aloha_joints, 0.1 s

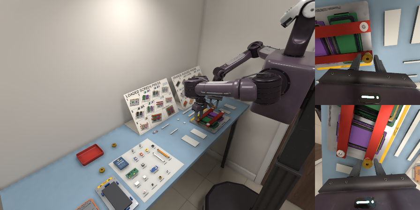R joints 95 41 -126 99 -57 -1 -147, 457 -219 65, 0 0 -100, 92 39 0, 38. L joints 76 11 -99 79 -76 -11 147, 459 0 65, 0 0 -100, 20 98 0, 38. Torso joints 845. Base. Camera -40 921 774, 61 -61 -51, -71 -70 -1
[1.329, 0.186, -1.729, 1.383, -1.326, -0.199, 2.560, 0.35, 1.659, 0.718, -2.194, 1.729, -1.001, -0.018, -2.558, 0.35, 0.845, 0.000, 0.000, 0.000]

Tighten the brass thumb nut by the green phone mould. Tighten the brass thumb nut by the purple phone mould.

[1.324, 0.184, -1.725, 1.378, -1.330, -0.203, 2.609, 0.16, 1.664, 0.715, -2.202, 1.726, -0.995, -0.012, -2.610, 0.16, 0.845, 0.000, 0.000, 0.000]
